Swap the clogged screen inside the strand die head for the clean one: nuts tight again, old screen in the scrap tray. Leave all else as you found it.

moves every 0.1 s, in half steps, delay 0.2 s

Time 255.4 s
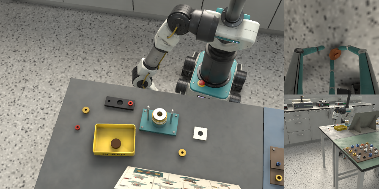C562 R547999428513598483442521579056t500464700i528518698m472519698e496866472

Rm502498500
hold
R502496498i498499500m501499500
Rt500503499i499499500m501499500
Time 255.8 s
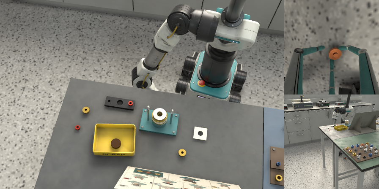C562 R548999426513598483442521579056t500464700i529518699m472517699e495866471

Rt500506500i501499501m499500501
hold
Rt500504500i501500500m499500500
Rt500502499i496497499m504497499
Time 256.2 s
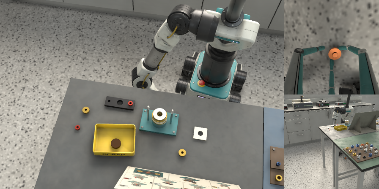C562 R548999426513598483442521579054t500469699i530517700m471517700e496866471

Rt500506498i490494498m510494498
Rt500502500i496498500m504498500
Rt500499500i499500500m501500500
Rt500501500i494498499m506498499
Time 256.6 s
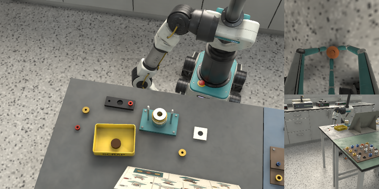C562 R548999426513598483442521579045t500474698i527514699m474514699e495866471

Rt500507498i488494497m511494497
Rt500508498m512494497
Rt500505499i488495497
hold
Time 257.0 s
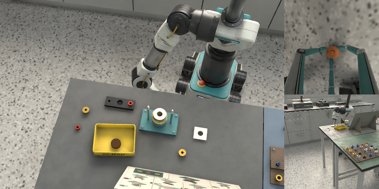C562 R548999426513598483442521579041t500478698i526513699m474512699e495866471

hold
Rt500492503i496502501m503503501
hold
Rt500494502i495502501m504503501
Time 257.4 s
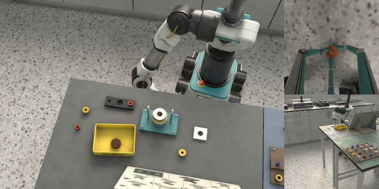C562 R548999426513598483442521579038t500481697i526512699m474511699e495866471

Ri494500500
Ri493499500m506500500
Rt500497500i496500499m503501500
Rt500491500i501503499m498504499
Rt500488500i506506499m493506499
Ri507507499m492506499
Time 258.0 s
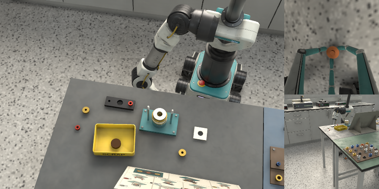C562 R548999426513598483442521579047t500471700i527515701m474516701e495866471

Ri506503499m494502499
Ri503500500m498499500
R500496500t500499500i502499500m499499500
R500490498505500505500
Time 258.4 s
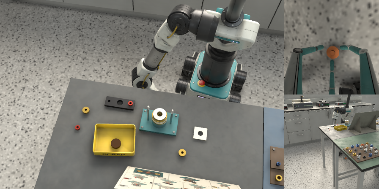C562 R548999426513598483442521579067t500461700i534521699m466521699e496866471

R502484498512500510500
R505478497518500513500
R502478498522500516500
R502482500522500516500
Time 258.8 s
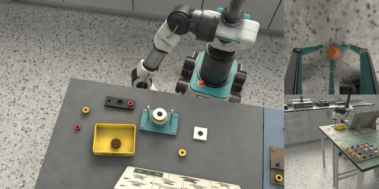C562 R549999426509599487442516580068t500460700i535521700m466520699e495864466

R502488500520500516500
R500492500514500511500
R500494500
hold
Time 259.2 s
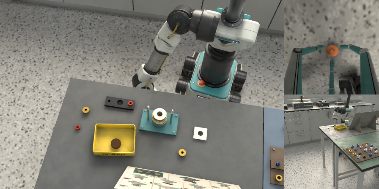C562 R548999427502600498441503581068t500460700i535521700m465520699e498863458

hold
hold
R500498500500528500500t500497500i502501500m497501500
R502498500500558500500t500496500i503502500m496502500
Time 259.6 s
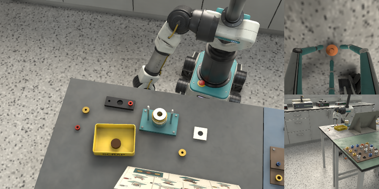C562 R548999427501600499441501581068t500460700i535521700m465520699e498862457

R502500502500598500500t500496500
R502504502500628500500i502501500
R502508502500648500500
R502512502502658500500
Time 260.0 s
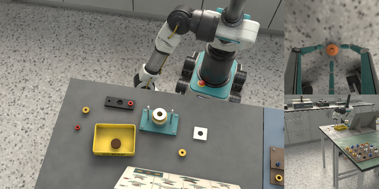C562 R549999427501600499480501598075t500456700i538522699m462522699e499865464

R502514502500660500500
R504516503500660500500e552532564
R503518505500654500500
R501520504500644500500
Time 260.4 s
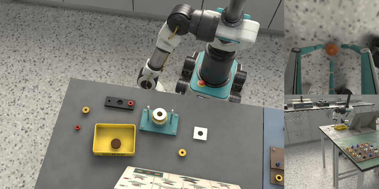C562 R549999427501600500561500579076t500456700i538522699m462522699e505871475

R503518505500618500500
R501516504500586502500
R508512503500552502500
R512508502
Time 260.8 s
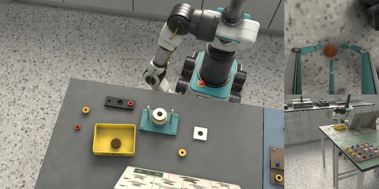C562 R549999427501600499597499523076t500456700i538522699m462522699e514874482

R514502502
R516496501
R514492502
R514488502
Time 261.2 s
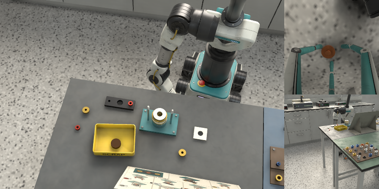C562 R551999428500600499599500512076t500456700i538522699m462522699e517875483

R516488503
R516488503
R514490502
R512490502
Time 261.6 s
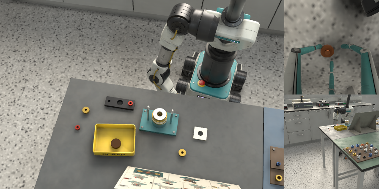C562 R554999428500600499599500512076t500455700i538522699m462522699e517876484

hold
hold
R502496498
hold
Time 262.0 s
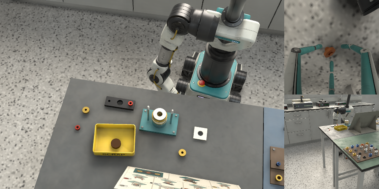C562 R555999428500600499599500512076t500455700i538522699m462522699e517876484

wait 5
R512498492500510500500
R523498486500520500500
R527498486500526500500
R524498490500528500500
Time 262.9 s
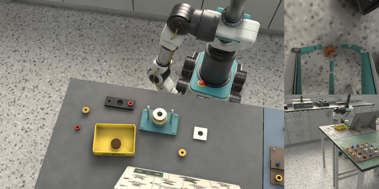C562 R556999427500600499600500509076t500455700i538522699m462522699e519876484

R517498497
R514496498500512500500
R516492501
R516488499
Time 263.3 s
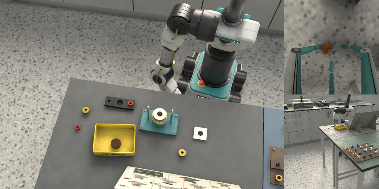C562 R559999426501600499600499496076t500455700i538522699m462522699e523877483

R520484499
R522484500
R524486500
R527486499t500501499
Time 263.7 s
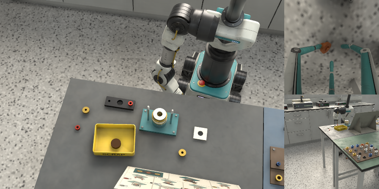C562 R562999426501600499600499495076t500455700i538522699m462522699e523877484

R527490499
R527492499t500502499
R527494499t500501500
R529496499
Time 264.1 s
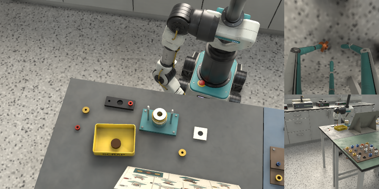C562 R566999426501600499600499495076t500456699i538522699m462522699e525877484

R531498499
R531500499t500502501
R529502499
R527500499
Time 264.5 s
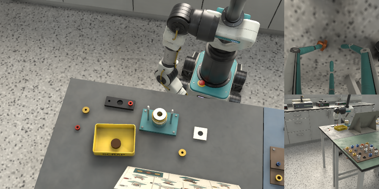C562 R570999425500600499600500495076t500455699i538522699m462522699e528877483

R522496500
R518486499t500498500
R516478501t500498500
R506474499t500501500i498498500m502499500
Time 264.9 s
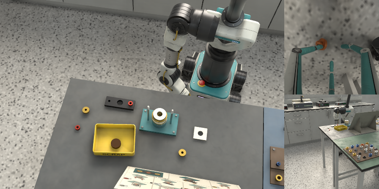C562 R574999425500600499600500495074t500458700i538522699m462522699e531878483

R486478502t500505499i495497499m505497499
R463484502t500502500i498499500m502499500
R444494505t500501500i499500500
R442500504t500505500i494497500m506497500
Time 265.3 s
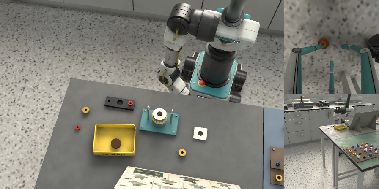C562 R575999425500600499600499495068t500460699i535520699m465520699e528877485

R455500502t500502500i498499500m502499500
Rt500503500i496497500m504497500e478496496
R490498500t500498500i502501500m499501500
Rt500499500
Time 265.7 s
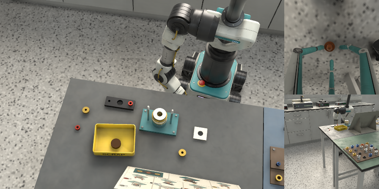C562 R567999426501600499600499495062t500463699i532519699m468519699e522877486

hold
hold
hold
R496504501500486500500t500502500i497498500m503498500
R494512501500470500500t500508499i491495499m509494499
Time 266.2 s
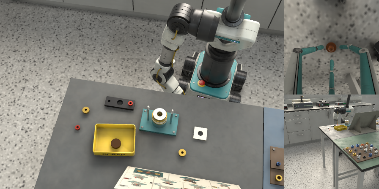C562 R566999426501600499600499495064t500462699i533519699m467519699e522877485

R494528501500458500500t500503500i497498500m503498500
R498542502500454500500t500498500i502501500m497501500
R500554502500452502500i505503501m494503501
R500554500500454502500
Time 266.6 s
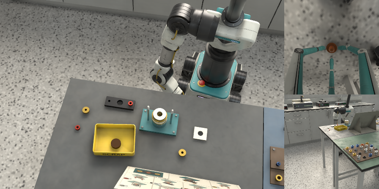C562 R565999426501600499600499510052t500467699i528516699m473516699e522876482

R500544500500466500500
R498528498
hold
hold
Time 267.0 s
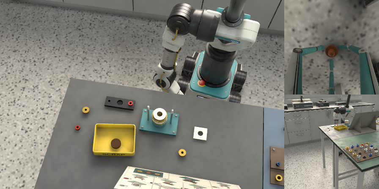C562 R565999426500600499595500532062t500463699i532519700m468518700e526876477

hold
Rt500502500i498499500m503499500
Rt500504500i496498500m505498500
Rt500504500
Rt500504500i496497500m504497500
